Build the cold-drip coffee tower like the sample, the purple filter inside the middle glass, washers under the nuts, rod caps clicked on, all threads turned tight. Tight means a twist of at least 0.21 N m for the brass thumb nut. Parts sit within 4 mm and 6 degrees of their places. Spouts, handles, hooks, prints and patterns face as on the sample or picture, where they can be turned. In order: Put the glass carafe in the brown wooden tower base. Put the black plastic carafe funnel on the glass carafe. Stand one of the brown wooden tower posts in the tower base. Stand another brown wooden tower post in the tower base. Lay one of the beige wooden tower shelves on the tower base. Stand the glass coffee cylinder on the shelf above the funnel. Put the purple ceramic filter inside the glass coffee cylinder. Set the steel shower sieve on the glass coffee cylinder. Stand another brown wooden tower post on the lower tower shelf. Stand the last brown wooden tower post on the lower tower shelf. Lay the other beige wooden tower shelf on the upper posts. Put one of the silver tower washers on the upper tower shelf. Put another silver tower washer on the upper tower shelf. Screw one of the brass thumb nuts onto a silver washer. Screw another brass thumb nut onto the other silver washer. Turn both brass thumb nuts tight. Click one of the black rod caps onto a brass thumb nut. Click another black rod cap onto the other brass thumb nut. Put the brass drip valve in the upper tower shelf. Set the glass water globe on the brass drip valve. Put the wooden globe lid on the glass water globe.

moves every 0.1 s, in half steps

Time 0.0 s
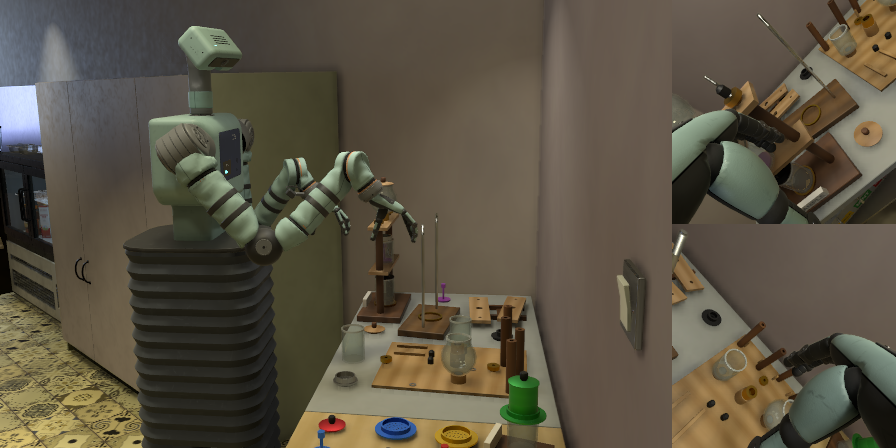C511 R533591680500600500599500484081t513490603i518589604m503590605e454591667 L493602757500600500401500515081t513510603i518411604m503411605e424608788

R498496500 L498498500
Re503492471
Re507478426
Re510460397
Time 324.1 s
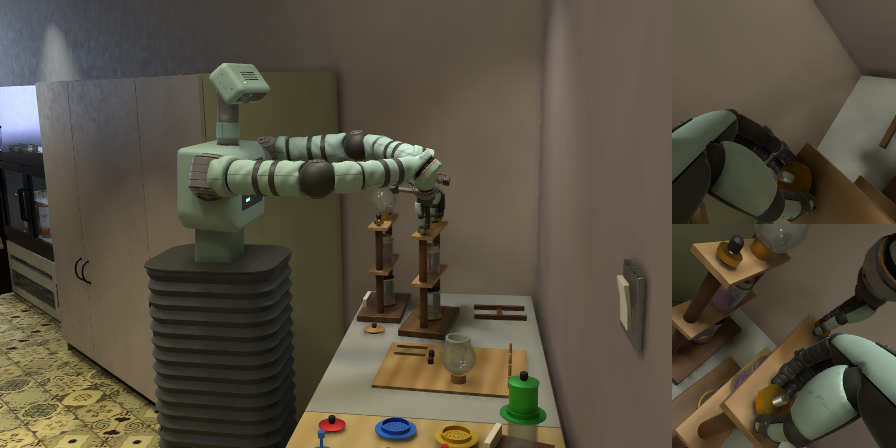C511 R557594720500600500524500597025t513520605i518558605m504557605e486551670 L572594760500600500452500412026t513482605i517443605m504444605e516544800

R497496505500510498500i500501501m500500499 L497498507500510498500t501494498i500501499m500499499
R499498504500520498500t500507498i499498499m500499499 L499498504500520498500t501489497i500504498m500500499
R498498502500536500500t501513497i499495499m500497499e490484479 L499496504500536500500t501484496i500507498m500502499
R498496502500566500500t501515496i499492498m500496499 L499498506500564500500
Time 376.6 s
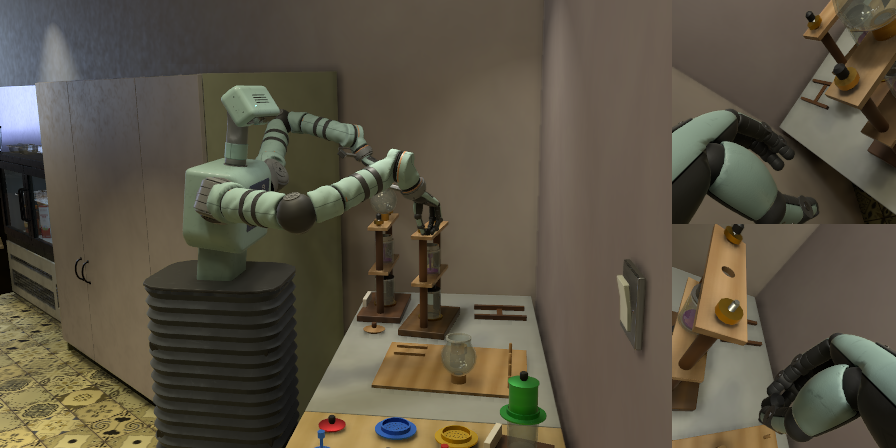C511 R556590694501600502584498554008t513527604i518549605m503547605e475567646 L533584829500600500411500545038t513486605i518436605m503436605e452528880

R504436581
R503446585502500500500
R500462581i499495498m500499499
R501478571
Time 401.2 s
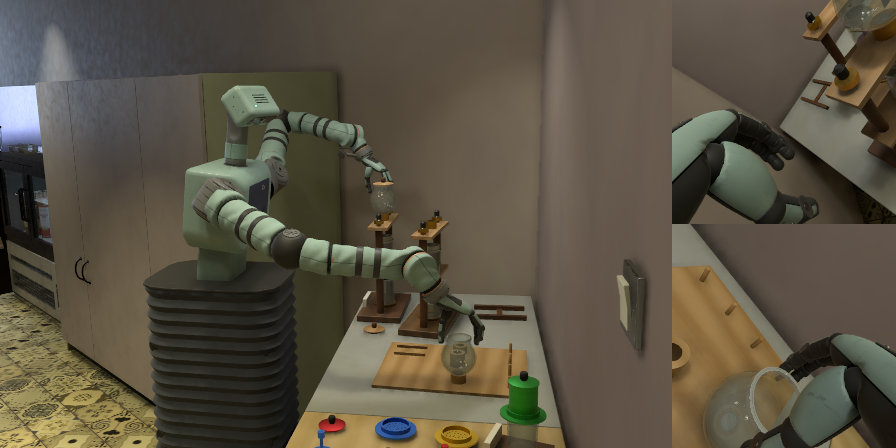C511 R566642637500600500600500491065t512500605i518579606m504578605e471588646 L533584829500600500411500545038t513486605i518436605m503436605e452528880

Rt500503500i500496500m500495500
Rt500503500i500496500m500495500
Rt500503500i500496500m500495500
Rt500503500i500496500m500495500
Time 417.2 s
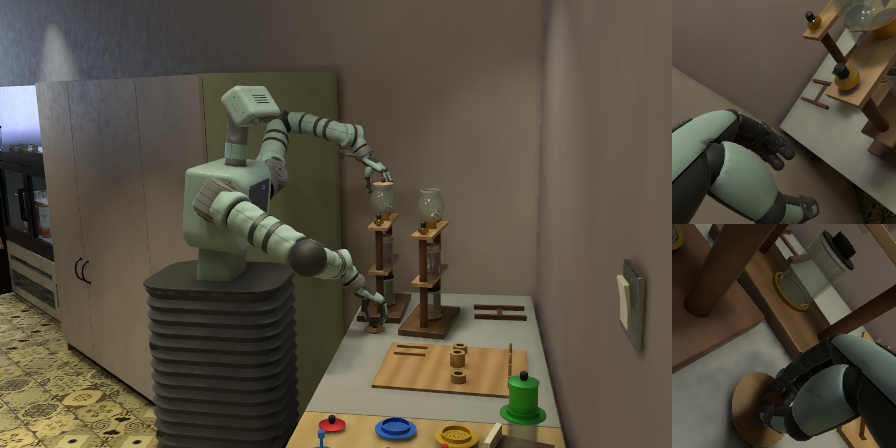C511 R523663730500600500600500492009t513528604i518551605m503547605e480598662 L533584829500600500411500545038t513486605i518436605m503436605e452529880

Ri500496499m500498499
hold
Rm500497499
hold
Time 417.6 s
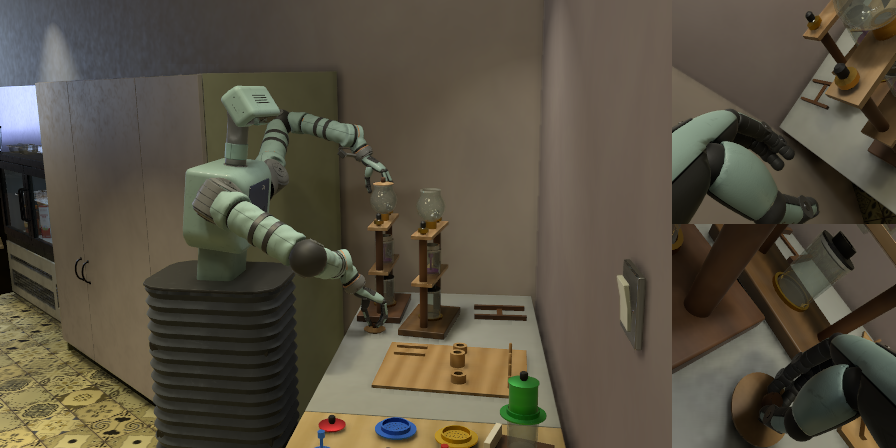C511 R523663730500600500600500492008t513528604i518550605m503547605e480598662 L533584829500600500411500545038t513486605i518436605m503436605e452529880

Rt500506499
hold
R498496498
R498484498
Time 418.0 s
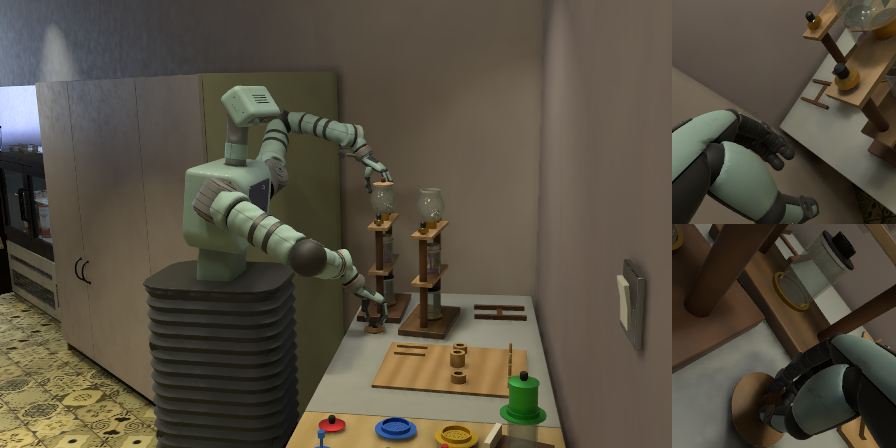C511 R523663730500600500600500492008t513528604i518550605m503547605e480598662 L533584829500600500411500545038t513486605i518436605m503436605e452529880

R498468498t500507498
R498446500i499495499e511466494
R500426500e515454491
R502408500e514444489
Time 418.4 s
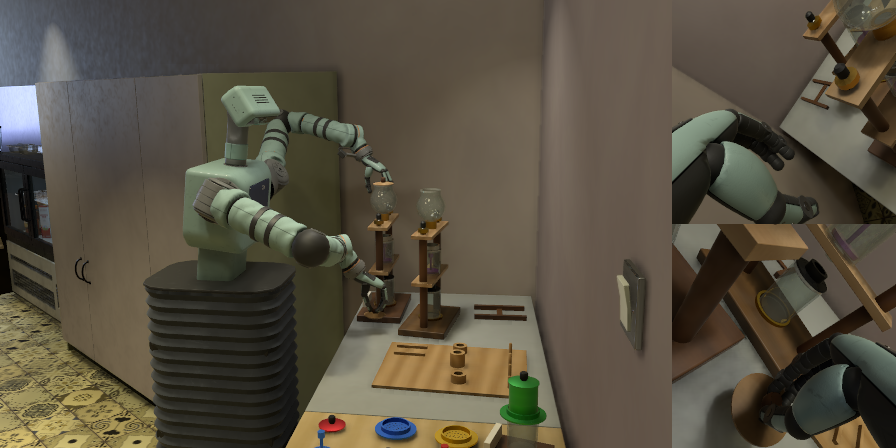C511 R523650730500600501600500492008t513528604i518551605m503547605e482591661 L533584829500600500411500545038t513486605i518436605m503436605e452529880

R504396499500500502500t501507498e515436491
R506390499e513430494
R508390501i500494498e511428496
R511390502e510428498
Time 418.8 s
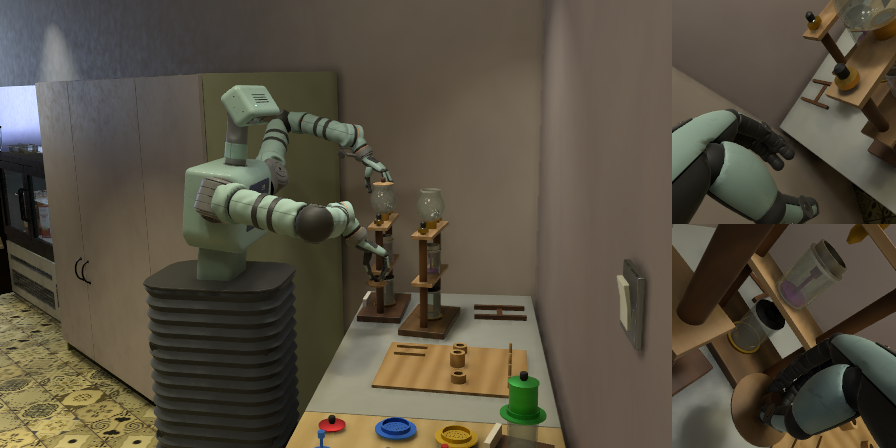C511 R525627730500600501600500492008t513528604i518550605m503547605e484576659 L533584829500600500411500545038t513486605i518436605m503436605e452528880

R513390502500502502500e509426503
R514390501
R518390501
R521392502
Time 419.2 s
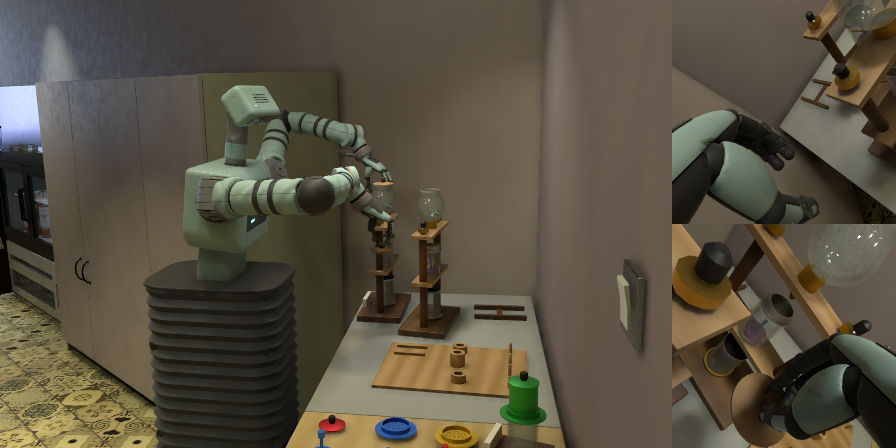C511 R529603731499600501600501491008t513528604i518550605m503546605e485560660 L533584829500600500411500545038t513486605i518436605m503436605e452528880

R521394504
R525394506502500500500
R529394505
R536396506
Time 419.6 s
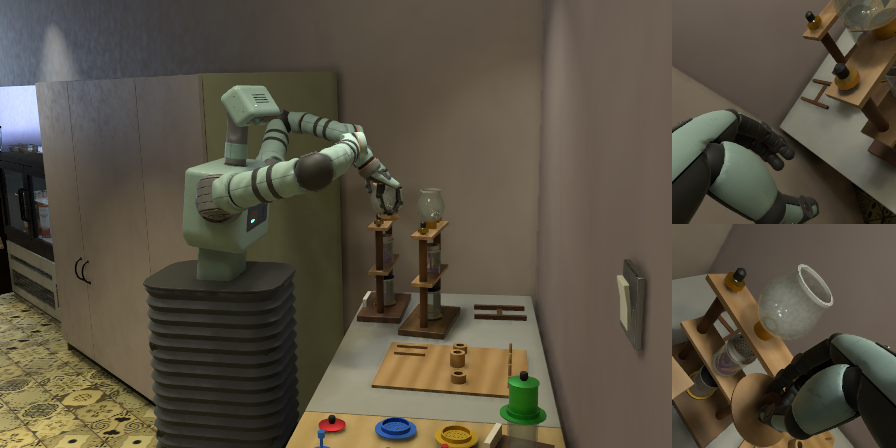C511 R536580732498600502600502491008t513528604i518550605m503546605e485546664 L533584829500600500411500545038t513486605i518436605m503436605e452528880

R540398507500500500500
R546402510
R553408511e515476552
R557424514e519484560
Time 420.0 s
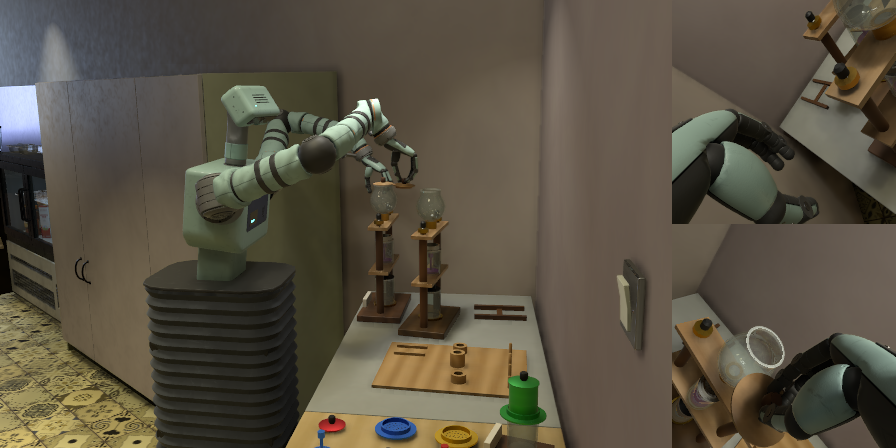C511 R547560735497600502600503491008t513528604i518550605m503546605e487537673 L533584829500600500411500545038t513486605i518436605m503436605e452528880

R562440515502500500500
R560462516
R555486514
R549510512
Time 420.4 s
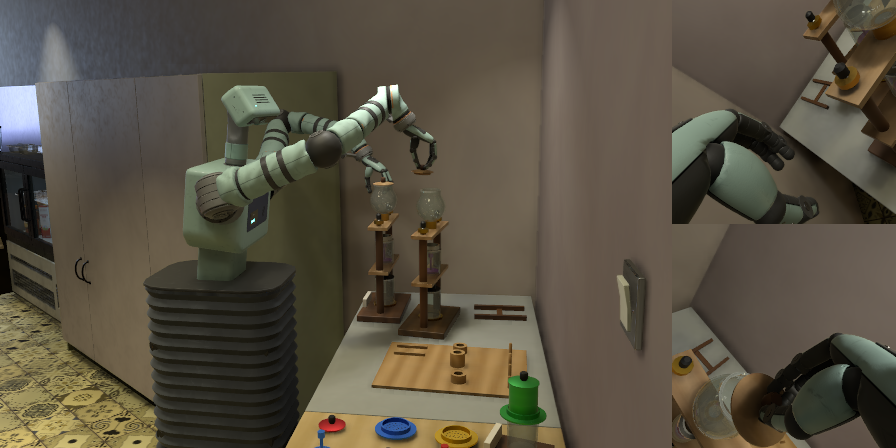C511 R560554739496600503600504491008t513528604i518550605m503546605e490536687 L533584829500600500411500545038t513486605i518436605m503436605e452528880

R538528509
R521536504
R506534499
R497518496500498498500
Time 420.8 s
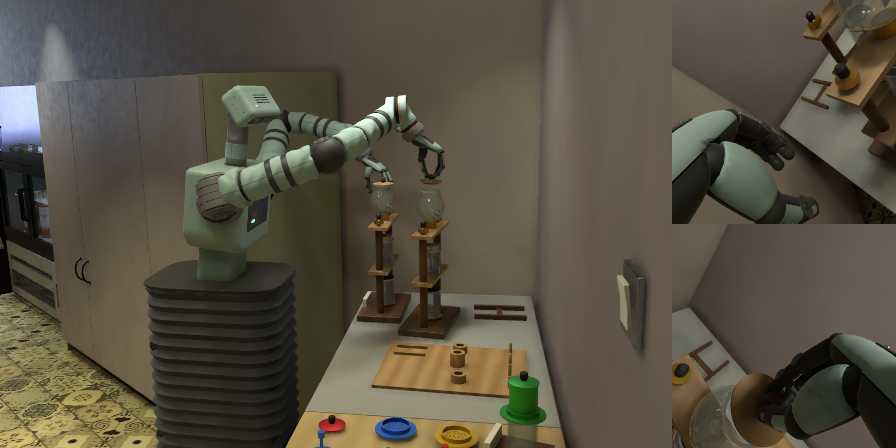C511 R565561741497600502600503491008t513528604i518550605m503546605e493540691 L533584829500600500411500545038t513486605i518436605m503436605e452528880

R495504497
hold
hold
hold
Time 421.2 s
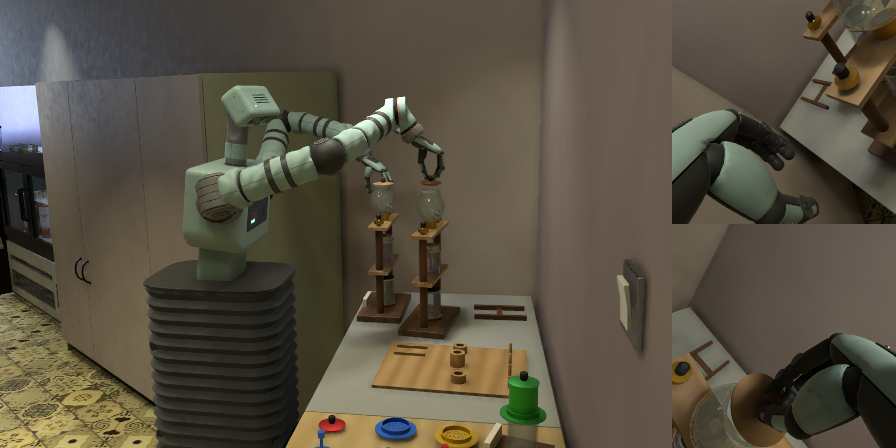C511 R565561741498600502600503492008t513528604i518550605m503546605e493541690 L533584829500600500411500545038t513486605i518436605m503436605e452528880

hold
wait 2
R495498497
hold
hold
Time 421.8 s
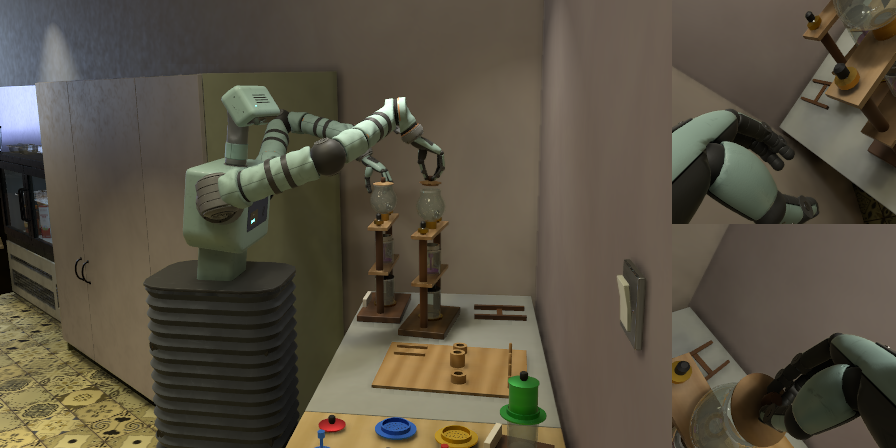C511 R564561740498600502600503492008t513528604i518550605m503546605e493541690 L533584829500600500411500545038t513486605i518436605m503436605e452528880

hold
R497504496502500498500
R497510494505500495500
R495508495
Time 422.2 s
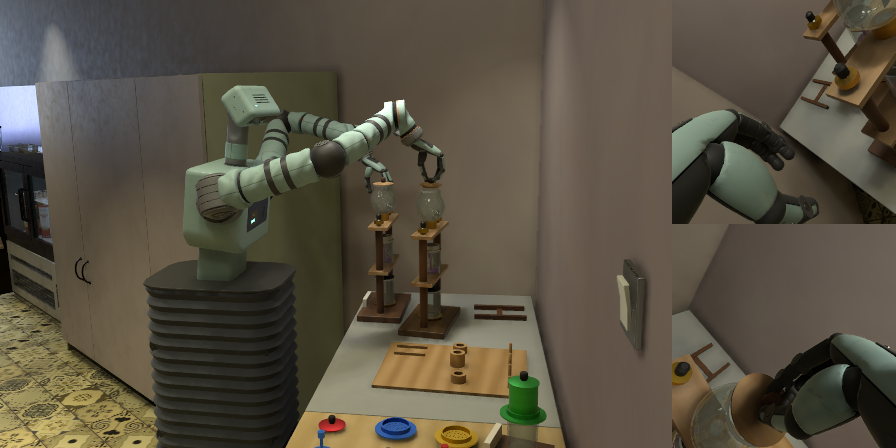C511 R565563740500600504600501492008t513528604i518550605m503546605e493542688 L533584829500600500411500545038t513486605i518436605m503436605e452528880

R495504497
R498500498
hold
hold
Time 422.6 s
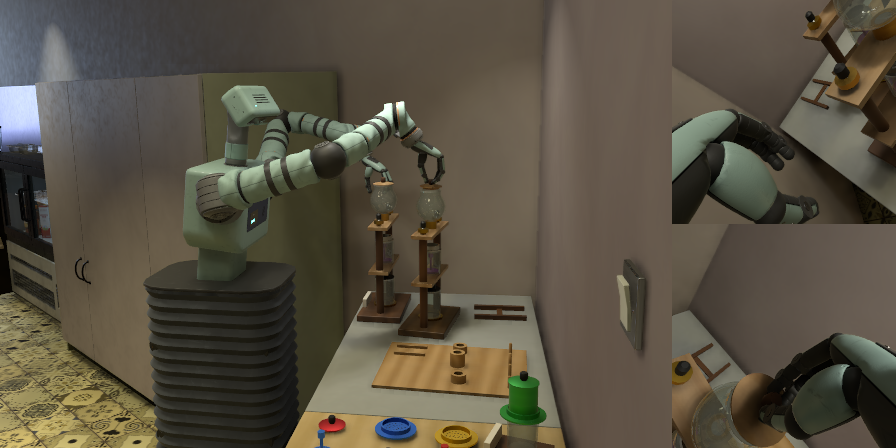C511 R565564740500600504600501492008t513528604i518550605m503546605e493543687 L533584829500600500411500545038t513486605i518436605m503436605e452528880

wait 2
R496498499
hold
R496500499
R496504499
